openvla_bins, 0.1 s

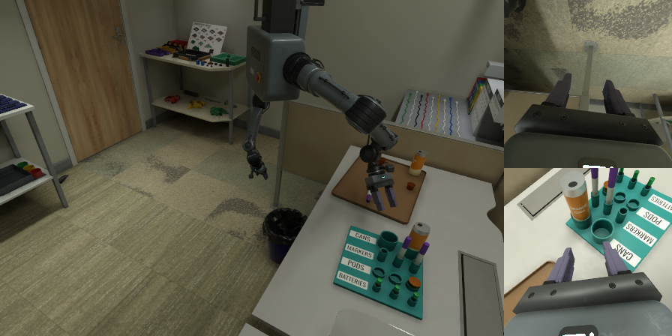R 517 144 1149, 24 96 -16, -91 17 -37, 55. L 67 49 1986, 28 52 81, -77 -38 51, 60. Base. Camera 1581, 4 -83 -56

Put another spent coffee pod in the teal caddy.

130 126 133 129 127 129 149 128 128 128 128 128 128 163 128 128 128
